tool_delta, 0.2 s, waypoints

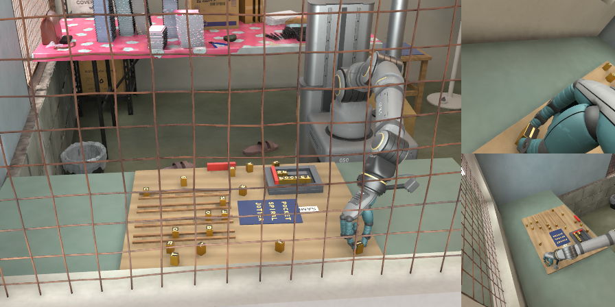R 266 708 965, 11 97 -23, -91 0 -42, 5, tips 13 26 104, 14 50 105, 5 37 60. Base. Camera 743, 0 45 89, 100 1 0

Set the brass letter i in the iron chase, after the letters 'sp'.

R505500475500500499495t501512496i501489496m500500497 B500500500
